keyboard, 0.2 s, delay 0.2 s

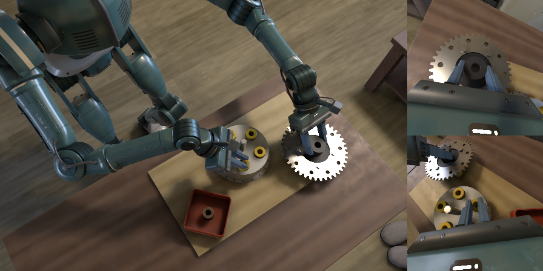R 97 955 341, 69 72 -7, -10 0 -99, 14. L 309 983 399, 32 75 -58, -80 -11 -59, 46. Base. Camera 1048, -1 92 40, 100 1 0

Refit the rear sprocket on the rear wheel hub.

R> a1 f9 L> x10
